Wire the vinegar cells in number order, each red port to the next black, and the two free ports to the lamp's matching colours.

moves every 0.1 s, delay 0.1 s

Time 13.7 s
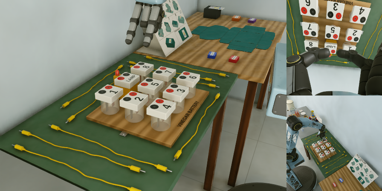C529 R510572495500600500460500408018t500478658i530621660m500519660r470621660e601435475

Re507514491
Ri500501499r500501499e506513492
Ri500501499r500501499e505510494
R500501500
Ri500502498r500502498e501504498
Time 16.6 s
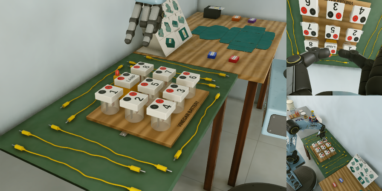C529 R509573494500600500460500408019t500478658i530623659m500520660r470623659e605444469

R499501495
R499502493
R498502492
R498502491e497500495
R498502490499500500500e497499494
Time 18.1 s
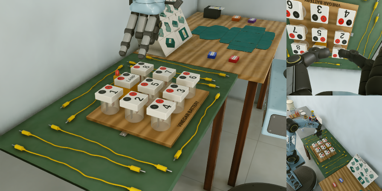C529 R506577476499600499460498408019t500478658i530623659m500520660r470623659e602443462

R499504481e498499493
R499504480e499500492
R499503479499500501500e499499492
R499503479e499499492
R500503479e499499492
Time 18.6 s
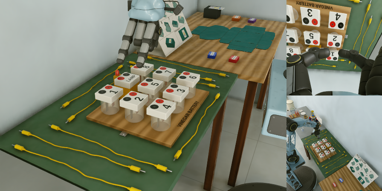C529 R505579466499600498459497409019t500478658i530623659m500520660r470623659e600443458

R501504478499500500500e499500491
R501504478499501500500e499499491
R501503478499501501500e500499492
R501503478e501499492
R502503478e500500492
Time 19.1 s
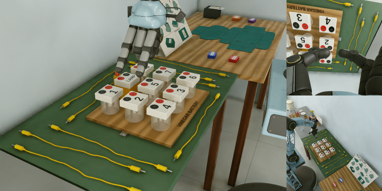C529 R505581453498600496458496409019t500478658i530623659m500520660r470623659e600443453

R503503478499500500500e500500492
R503503479e501499492
R503503479498501501500e501499492
R503503479e501499492
R504503480e501499493
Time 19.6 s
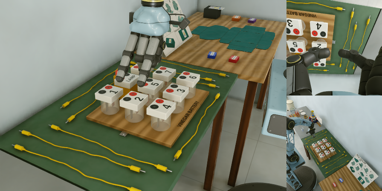C529 R507582442497600494457494410019t500478658i530623659m500520660r470623659e600442449

R504503480499500500500e502500493
R504502481e502500493
R505502481499501501500e503499493
R505502482499501501500e503499494
R505502483e502500495
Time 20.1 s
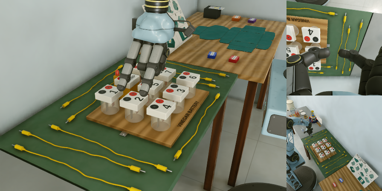C529 R509584431496600493457492410019t500478658i530623659m500520660r470623659e602442445

R505502483499500500500e502500495
R505502484e502499495
R505501485499501500500e503499495
R504501486e503500495
R505501486499500501500e503500496
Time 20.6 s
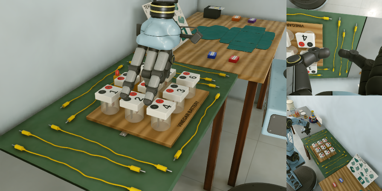C529 R512585423496600492456491411019t500478658i530623659m500520660r470623659e603442443

R505502487498500501500e503499496
R505501488
R504501489499501500500
R504501490
R504501491
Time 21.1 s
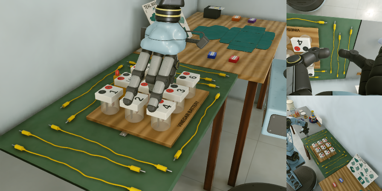C529 R514585416495599490455489411019t500478658i530623659m500520660r470623659e604442441

R504501492499500500500
R503501493
R503500494
R502500494
R502500495e502500495
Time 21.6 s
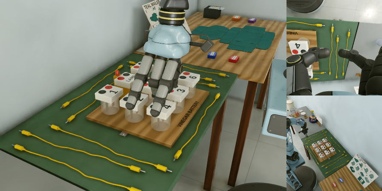C529 R516586412495599490455488411019t500478658i530623659m500520660r470623659e605441441

R501500497
R502500497
R501500499
hold
hold
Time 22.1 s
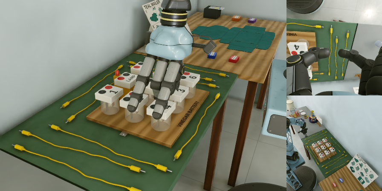C529 R516586411495599490455488412019t500478658i530623659m500520660r470623659e605442439

R500501500
R500504500e500504500
R500507500e501507500
R500506500e501507501
Re501503501
R500500501
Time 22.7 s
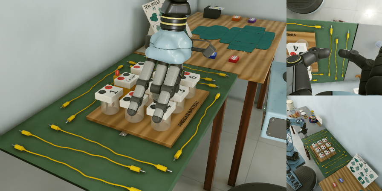C529 R516588411495599490455488412019t500478658i530623659m500520660r470623659e605444439

hold
hold
R499510499501501499500
R498522497504501498500
R497537495506501497500
R497546495507501497500
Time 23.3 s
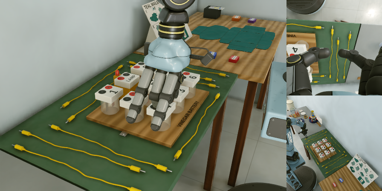C529 R516597410497600494453494412019t500478658i530623659m500520660r470623659e596446437

R498552497505501497500e449516486
R499554498503501499500e450519488
R500554500e454520489
R501551500e458522488
R501541500e467519490
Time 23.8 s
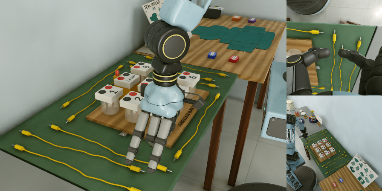C529 R515625409500600500452500412019t500478658i530623659m500520660r470623659e571456429

R501528501e477514492
R501514501
hold
R500500500
hold
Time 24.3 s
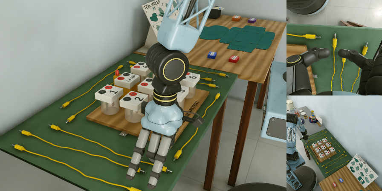C529 R515632409500600500452499412019t500478658i530623659m500520660r470623659e565460427

hold
hold
R500509500
R500518499
R499525498
R500524499
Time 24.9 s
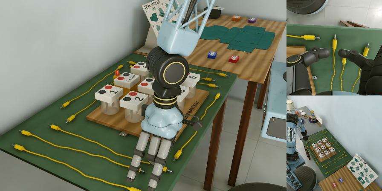C529 R515636409499600500452499412019t500478658i530623659m500520660r470623659e562462426

R501520500
R500515500
R501508500
Rr500502498
Rr500502498
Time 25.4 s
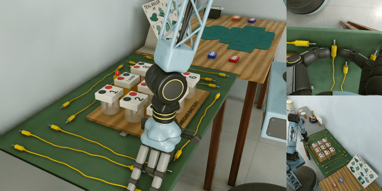C529 R515645409499600500452499412019t500478658i530623659m500520660r470623658e554468423

R500500500
hold
Rr500503497
hold
Rr500504496
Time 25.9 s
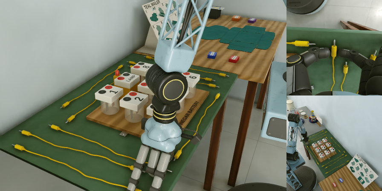C529 R515645409499600499452499412019t500478658i530623659m500520660r470623659e554468423

Re497501507
hold
Re496501513
Rr500503497
Re496501514
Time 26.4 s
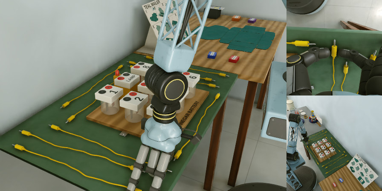C529 R515645409499600500452500412019t500478658i530623659m500520660r470623658e552468427

Rt500504500i500502498m500496500r500501499
R500501500t500505500m500495500
Rt500505500m500495500
Rt500504500m500495500r500502498
Rt500503500m500495500
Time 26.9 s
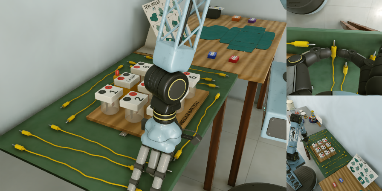C529 R515646408499600500452499412010t500482658i530622660m500515660r470623659e552468429

Rt500499500m500498500
Rt500501498i500502498m500496497r500501499
Rt500504496i500498501m500491494r500497502
Rt500508495i500494505m500488492r500493505
Rt500507496i500492506m500489494r500491507
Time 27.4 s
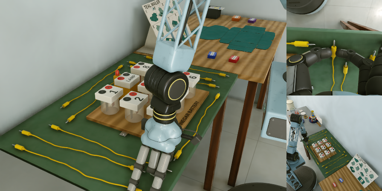C529 R515646408499600500452499412006t500483657i530619662m500512659r470621660e552468430

R501500501500500499500t500508497i500494505m500489495r500491507
R501499502i500495503r500491507
R501493502i500497502
R501483500t500506497m500490495
R500469500t500506497i500496503e522483514
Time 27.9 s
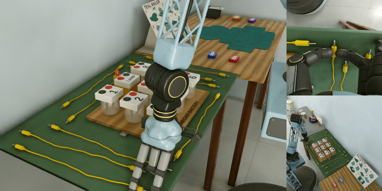C529 R515643409499600499452498412005t500484657i530609669m500512660r470611669e554466432

R499455503501502500500i500497502m500488494e534475521
R497450513500507500500t500508496i500498501m500487493e542473523
R495454527499515501500i500501499e543476521
R492465542499523502500e536481520
R490476552499529503500e527487517
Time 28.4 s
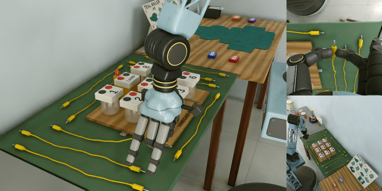C529 R514623414498600499443498418004t500484657i530603673m500512660r470609669e571455441

R488485557500531504500i500505497r500499501
R488488558501532505500
R489488558503533505500
R490488558506533506500
R490489554510531506500
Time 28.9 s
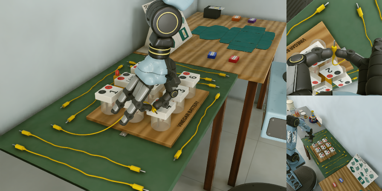C529 R507613446490599504406492466004t500484657i530608670m500512660r470608670e583450447

R491490546512528505500
R491490541513525504500
R490491542515526502500
R489490546517528501500
R488495548518529499500e466516479
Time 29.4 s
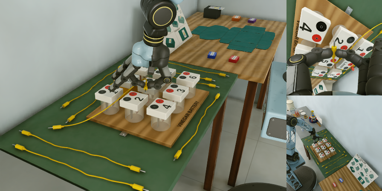C529 R503607471491595529402487514004t500484657i530608670m500512660r470608670e579452437

R488505547518529498500e453523488
R490516540516524497500e449528496
R494524523510514498500e459525496
R498522508505505499500e473518494
R499513501
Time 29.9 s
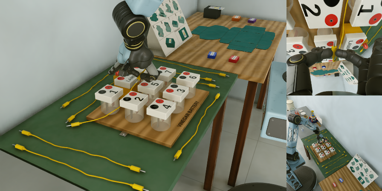C529 R499613490510586550414483547004t500485657i530608670m500512660r470608670e559463434

hold
hold
hold
hold
hold
